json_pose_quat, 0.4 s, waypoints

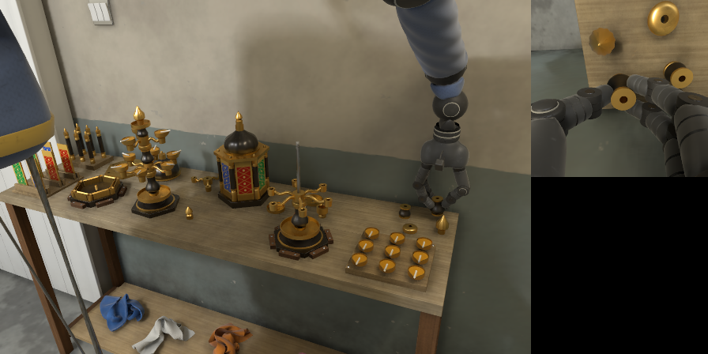R 957 -446 64, 7 1 -100, -17 99 -1, 12, tips 0 -18 176, 15 18 178, -15 16 178. Camera -69 -799 643, 65 62 -44, 67 -74 -6
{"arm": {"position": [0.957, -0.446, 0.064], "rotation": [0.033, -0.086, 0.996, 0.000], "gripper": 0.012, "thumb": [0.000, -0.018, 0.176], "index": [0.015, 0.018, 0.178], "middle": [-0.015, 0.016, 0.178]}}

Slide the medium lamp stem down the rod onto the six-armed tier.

{"arm": {"position": [0.877, -0.369, 0.177], "rotation": [0.032, -0.086, 0.996, 0.001], "gripper": 0.000, "thumb": [0.000, -0.010, 0.173], "index": [0.015, 0.012, 0.176], "middle": [-0.015, 0.010, 0.175]}}
